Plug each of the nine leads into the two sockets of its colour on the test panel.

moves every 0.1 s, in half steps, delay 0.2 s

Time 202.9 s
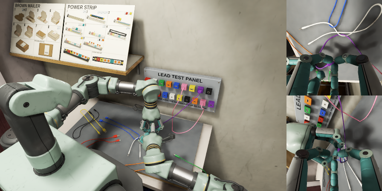C534 R501667417497529596486595471022t500481633i516510633m484510633e562653322 L502674425500600491498509600008t500510631i511494631m489495632e432612437

R499518520
R498510516
Rm499499501
hold
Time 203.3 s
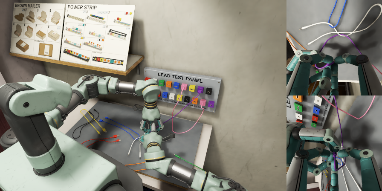C534 R502672421497531595484594469022t500481633i517510633m484510632e560654325 L502674425500600491498509600007t500510631i511494631m489494632e432612437

hold
Rt500505500i496498500m503497500
Ri495497500m504497500
Rt500505500m504497500
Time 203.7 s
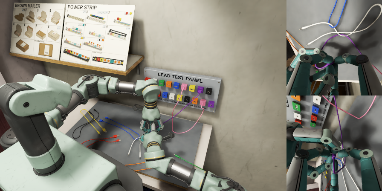C534 R502673423497531595485594469023t500481633i517510633m484510633e560654325 L502674425500600491498509600007t500510631i511494631m489494632e432612437

Rt500505500i495497500m505496500 Li493501497
Rt500505499i495497499m505496499
Rt500501498i498498498m502497498 Lm509502493
Rt500506495i492494493m508493493 Li493500497
